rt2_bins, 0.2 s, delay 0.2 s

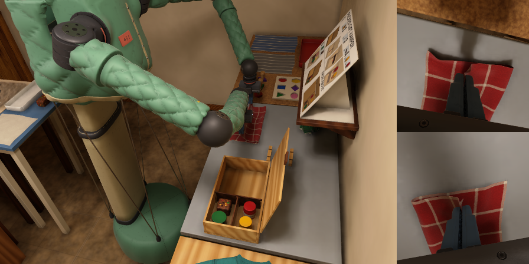R 567 141 57, 3 0 -100, -100 -4 -3, 2. L 571 398 57, 4 -1 -100, 100 -1 4, 2. Base. Camera 801 -1072 1129, -27 71 -65, 96 28 -10

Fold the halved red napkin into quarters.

0 126 128 128 128 128 128 252 127 128 128 128 128 128 253 128 128 128
